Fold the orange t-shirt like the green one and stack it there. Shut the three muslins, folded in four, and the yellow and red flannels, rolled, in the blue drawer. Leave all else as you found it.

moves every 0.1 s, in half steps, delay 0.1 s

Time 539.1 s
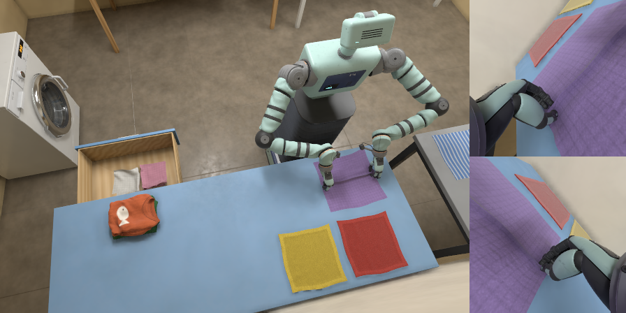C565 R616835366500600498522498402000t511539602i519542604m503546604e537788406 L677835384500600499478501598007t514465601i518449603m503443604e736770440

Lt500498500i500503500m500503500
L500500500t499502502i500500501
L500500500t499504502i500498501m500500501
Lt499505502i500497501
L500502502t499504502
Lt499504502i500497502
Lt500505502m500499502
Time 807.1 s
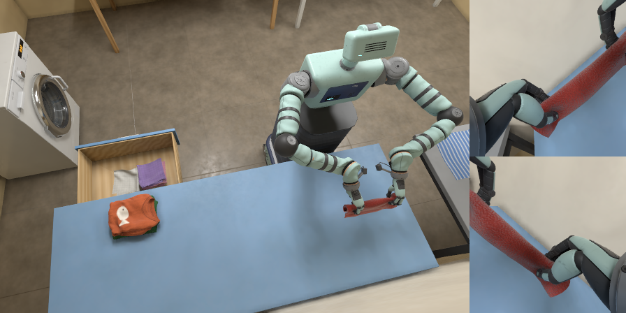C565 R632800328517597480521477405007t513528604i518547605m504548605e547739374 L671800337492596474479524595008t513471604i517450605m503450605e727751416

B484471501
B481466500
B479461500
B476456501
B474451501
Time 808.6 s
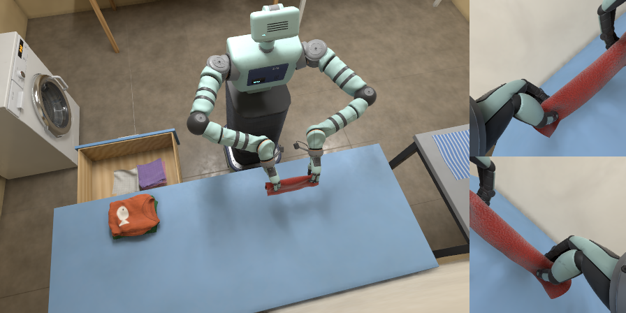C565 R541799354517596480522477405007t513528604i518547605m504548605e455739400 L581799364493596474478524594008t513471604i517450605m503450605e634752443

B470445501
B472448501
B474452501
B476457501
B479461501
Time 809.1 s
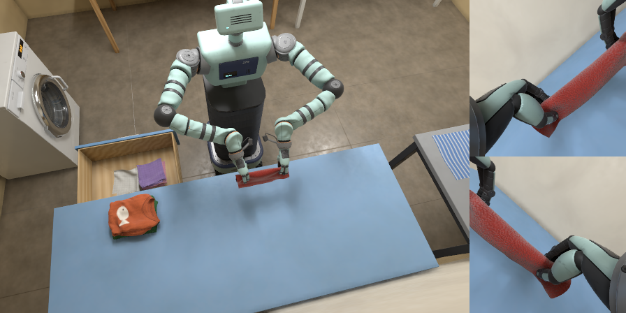C565 R510799363518596480522477405007t513528604i518547605m504548605e425739408 L549799372493596474478524594008t513471604i517450605m503450605e604752452

B482467501
B485473500
B488479500
B492484500
B495491500
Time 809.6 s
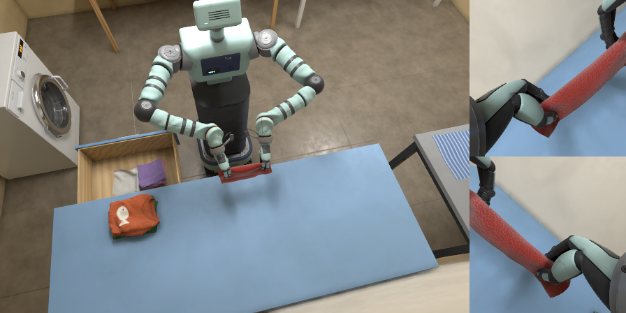C565 R493799368518596480522477405007t513528604i518547605m504548605e410739412 L532799377494596474478524594008t513471604i517450605m503450605e589752457

B498496500
B498492500
B496481500
B493468500
B490457500
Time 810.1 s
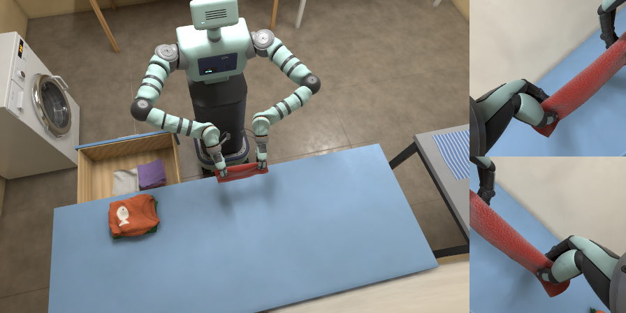C565 R488800368516597480523477405007t513528604i518547605m504548605e400739413 L528800378492596474477524594008t513471604i517450605m503450605e580752457

B488449500
B487443500
B487440500
B486439499
B486441499
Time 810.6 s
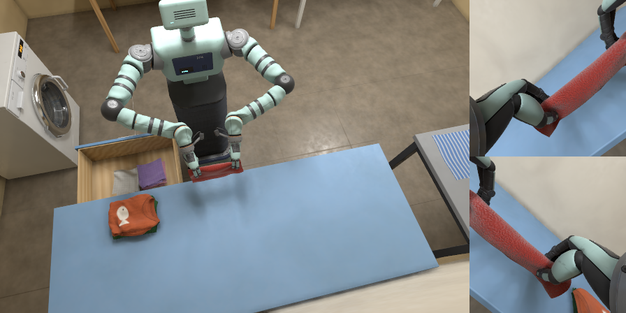C565 R455799368517596480522477405007t513528604i518547605m504548605e369739412 L494799377493596474478524594008t513471604i517450605m503450605e548752457

B488445500
B490451500
B491460499
B493472499
B496484500
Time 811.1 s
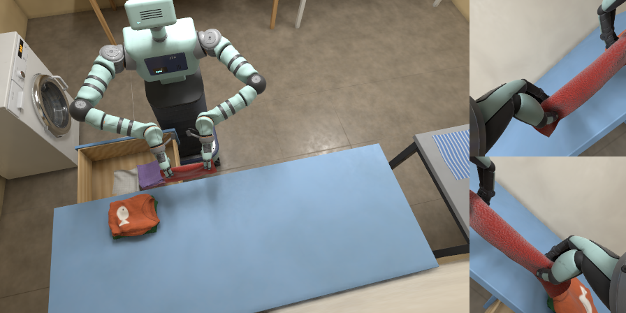C565 R426799367518596480522477405007t513528604i518547605m504548605e344739412 L466799377494596474478524594008t513471604i517450605m503450605e523752456

B499493500
B500491500
B500481500
B501469500
B501458500
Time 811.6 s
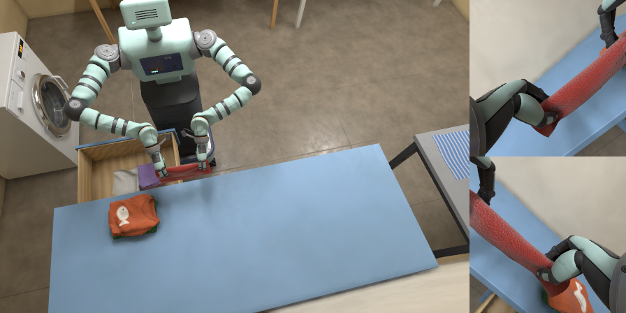C565 R422799367516597480523477405007t513528604i518547605m504548605e334739410 L461800376492596474477524594008t513471604i517450605m503450605e513752454

B500449500
B500443499
B501439499
B501436500
B501436500
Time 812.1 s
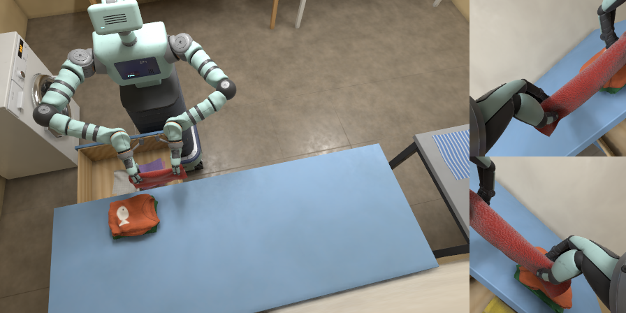C565 R390799359517596480522477405007t513528604i518547605m504548605e303739403 L429799369493596474478524594008t513471604i517450605m503450605e482752447

B500438499
B500442499
B500449500
B501458500
B501468500
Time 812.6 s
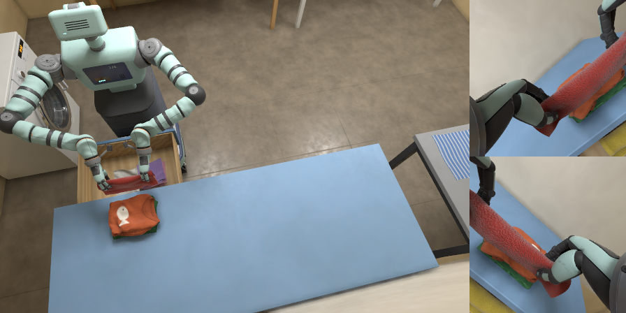C565 R358799352518596480522477405007t513528604i518547605m504548605e274739396 L397799361494596474478524595008t513471604i517450605m503450605e453752440

B500479500
B500490500
hold
hold
hold
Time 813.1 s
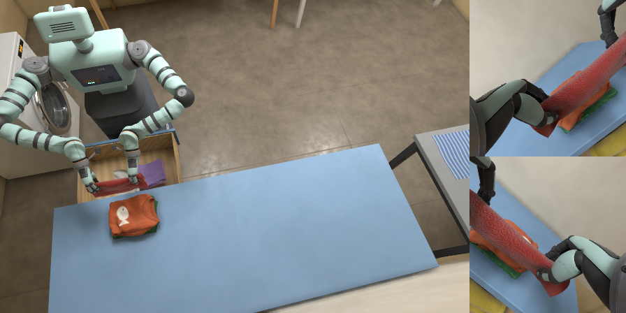C565 R351799350517596480522477405007t513528604i518547605m504548605e269739395 L391800359493596474478524594008t513471604i517450605m503450605e448752438

hold
hold
hold
hold
hold
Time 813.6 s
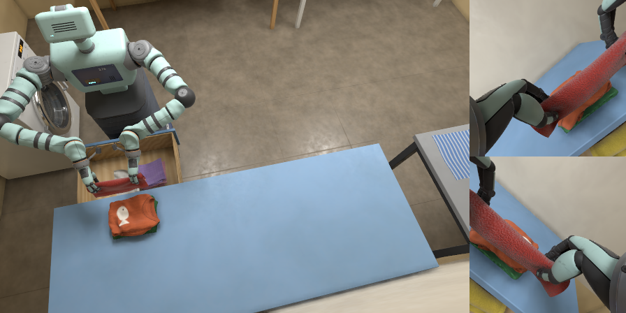C565 R351799350517596480522477405007t513528604i518547605m504548605e268739395 L390800359493596474478524595008t513471604i517450605m503450605e448752438

R499504512 L499504512
R495512523 L495512523
R490520537 L490520535
R487528546 L488528544502500500500
R487540557502500500500 L486540554
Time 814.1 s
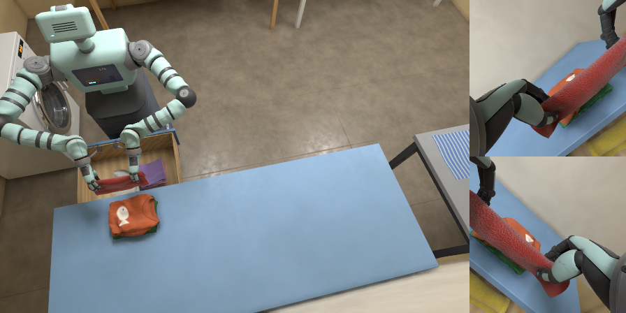C565 R350803355517596480522476405007t513528604i518547605m504548605e266742395 L389803365493596474478524595008t513471604i517450605m503450605e449755440

R485552564504502501500 L484550562504502499500
R485560566504502501500e500536500 L485558564506502501500e504534511
R485564566506500501500 L485564564506500501500e501538513
R485568564507500504500 L485568564508500502500e499544514
R486568562510500502500 L485568564510500502500e497546514
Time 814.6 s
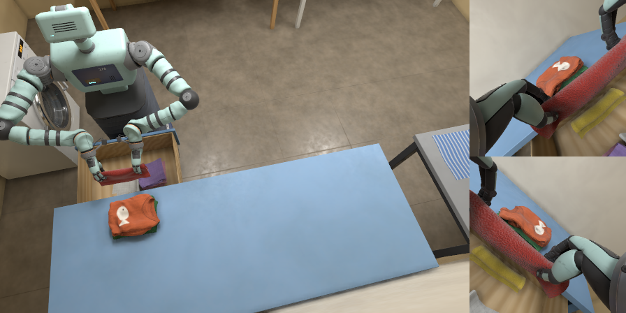C565 R346819373516597484521480404007t513528604i517547605m504548605e265753396 L385819381492597478479520596008t513471604i517450605m503450605e450765444

R487570557510500502500 L487572557510500502500e495546513
R489572549510500502500 L489572547510500502500e491544512
R492576535512500503500 L492574535510500502500e490540510
R495576523510500502500 L494576525510500502500e486538507
R496572516508500502500 L496574516510500502500e484536507
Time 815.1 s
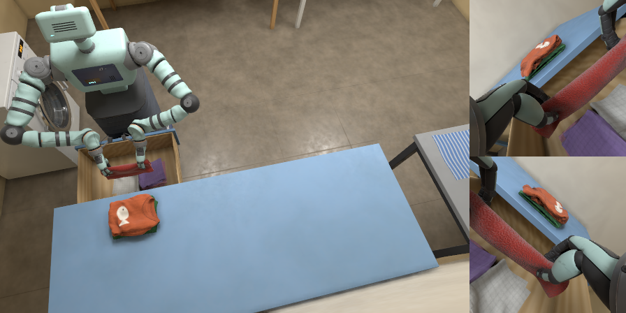C565 R343841385514599493522490403007t513528604i517547605m504548605e267767398 L382841394490599487478511597008t513471604i517451605m503450605e448777447

R498568510508500502500 L498568510508500502500e483532504
R499562506 L499562506e483530504
R500556500502500500500 L500556500502500500500e481528502
R500550492 L502550492e482522500
R502544484 L504544484e480518496
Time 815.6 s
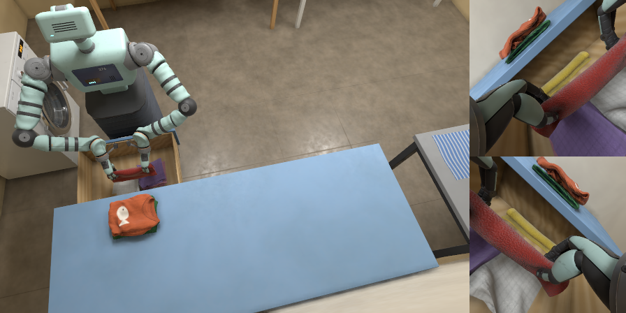C565 R343859387513599498522495402007t513528604i517547605m504548605e271777401 L382859395489599492478505597008t512471604i517451605m503451605e443785448

R505536479 L505538479
R506532475 L506532475
R506524473 L506524473
R507518471 L507518471
R507512471 L507512469498500500500
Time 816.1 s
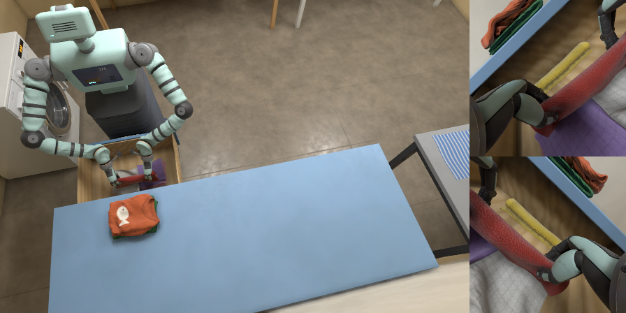C565 R344869380513599498522495402007t513528604i517547605m504548605e275781402 L384869388489599492478505597008t512471604i517451605m503451605e438789446

R505508468498500500500 L507508469
R507506469496500499500e518500500 L507506469496500499500e483496486
R507504469496500499500e520502501 L507504469496500499500
R507504471496500499500e518504502 L507504471496500499500
R506506473496500499500e518506502 L506504473496500499500
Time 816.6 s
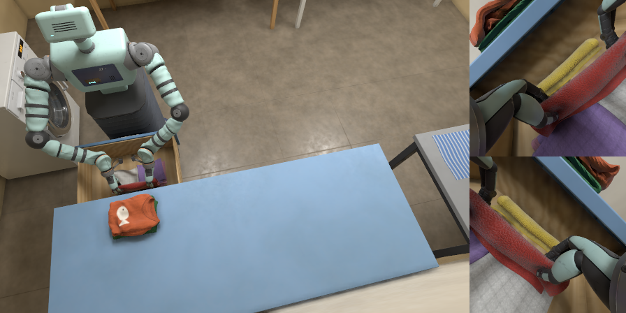C565 R346872370513599496522493403007t513528604i517547605m504548605e280782402 L386872379490599490478508597008t512471604i517451605m503451605e434788443

R504506472494500499500e518508502 L506506473496500499500
R506506473 L506508475496500499500
R505508477 L505508477
R504508481 L504508481
R504508484 L504508484
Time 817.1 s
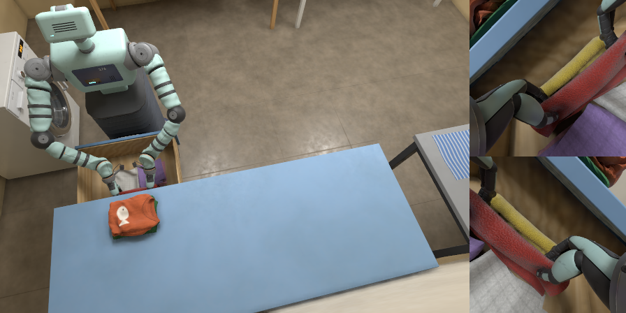C565 R348875363514599493522490403007t513528604i517547605m504548605e285784403 L387875372490599488479510597008t512471604i517451605m503451605e429790441

R501510488 L503508486
R502508492 L502508490
R501506494 L501506494
hold
R500498500498500500500
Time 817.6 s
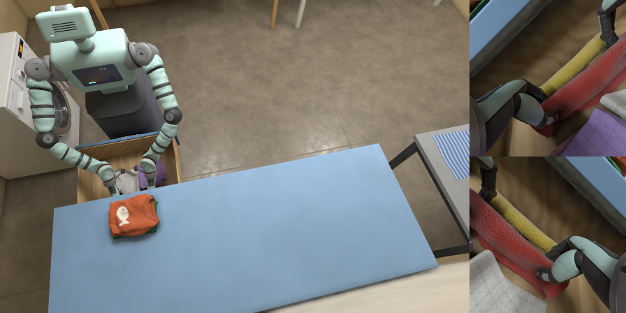C565 R349878360514599493522490403007t513528604i517547605m504548605e287786404 L388878368490599488479510597008t513471604i517451605m503450605e426791440

hold
hold
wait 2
L500498500
hold
hold
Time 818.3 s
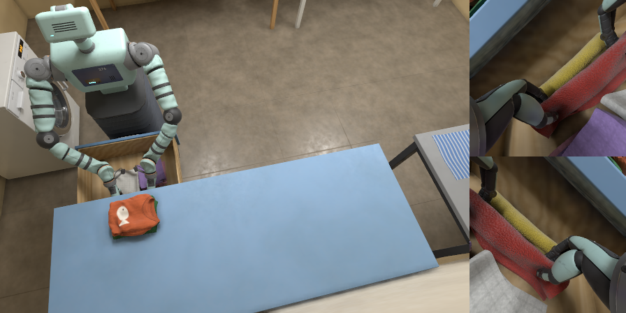C565 R349878360514599492522489403007t513528604i517547605m504548605e287786404 L388878368490599487479510597008t513471604i517451605m503450605e426791440

hold
R498498502t501511497m500497499 Lt501491498
Rt500501500i500504501m500506501 L500498502498498500500t500501501i500496501m500494501
R498498502t500481503i500524503m500523502 Lt500521503i500478503m500479502
Rt500470501i500536500m500534500 Lt500534501i500467501m500469501
R500498500t500466498i500535497m500527499 Lt500535498i500470499
Rt500479497i500520497m500518498 L500496502498500500500t500521497m500482498
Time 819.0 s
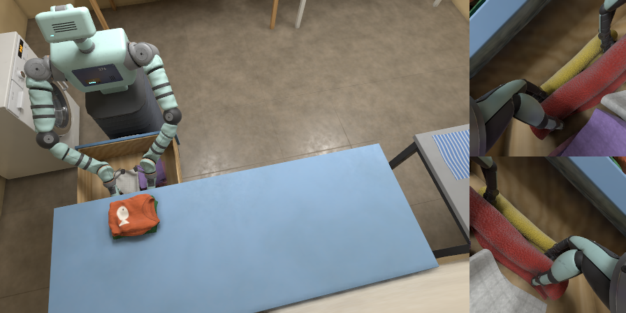C565 R349878359514599492522489403062t512503607i518579607m503577607e287786404 L388878368490599487478511597064t512499606i518421607m503423607e426792441

R500496502498500500500i500507499 Lt500508498m500491498
R500496502496500499500m500504499 L500496500496500499500
R500496502496500499500
R500496500496500499500 L500496502496500499500
R498494502494500499500 L500494502494500499500
